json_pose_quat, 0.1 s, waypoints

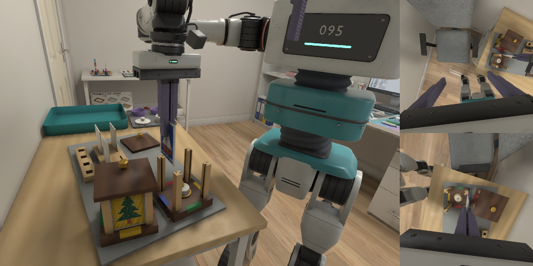R 445 -235 227, 0 0 -100, 92 -38 0, 2. L 437 60 442, 0 0 -100, 0 -100 0, 128. Base. Camera 785 76 428, -76 -50 -40, -57 82 7
{"right": {"position": [0.445, -0.235, 0.227], "rotation": [0.000, 0.832, 0.555, -0.001], "gripper": 0.002}, "left": {"position": [0.437, 0.060, 0.442], "rotation": [0.000, 1.000, 0.001, 0.000], "gripper": 0.128}, "base": [0.000, 0.000, 0.000]}

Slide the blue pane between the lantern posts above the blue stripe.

{"right": {"position": [0.446, -0.231, 0.220], "rotation": [0.000, 0.817, 0.577, -0.001], "gripper": 0.000}, "left": {"position": [0.437, 0.061, 0.442]}}
